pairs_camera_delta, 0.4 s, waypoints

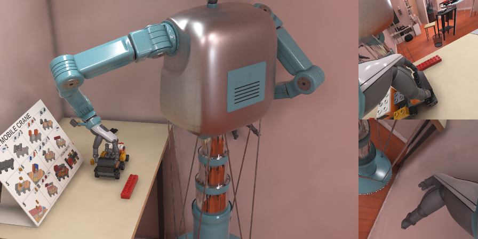R 306 72 2061, 42 83 37, -77 11 62, 96, tips 15 -12 123, 21 106 124, 4 106 125. L -273 154 1711, -4 99 13, -99 -6 14, 38, tips 16 -10 124, 16 -82 125, 6 -45 63. Base. Camera 982, -1 -89 -45

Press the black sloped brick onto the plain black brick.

R: position x=-1 y=+0 z=+0 thumb thumb_x=+0 thumb_y=+0 thumb_z=+0 index index_x=+0 index_y=+0 index_z=+0 | L: position x=+0 y=-1 z=-1 rotation rx=+0.1 ry=-0.1 rz=-0.1 grip=-15 thumb thumb_x=+1 thumb_y=-29 thumb_z=-5 index index_x=+2 index_y=+29 index_z=-6 middle middle_x=+0 middle_y=+0 middle_z=+0 | base forward=+0 left=+0 turn_left=+0.0
